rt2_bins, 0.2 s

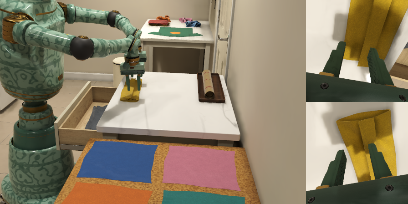R 543 -76 884, 6 0 -100, -100 -7 -6, 37. L 526 127 885, 7 1 -100, -100 -6 -7, 37. Base. Camera 791 -1621 1461, -9 92 -38, 99 11 2

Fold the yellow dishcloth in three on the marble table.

0 136 131 122 127 137 128 168 137 127 123 128 137 128 168 128 128 128
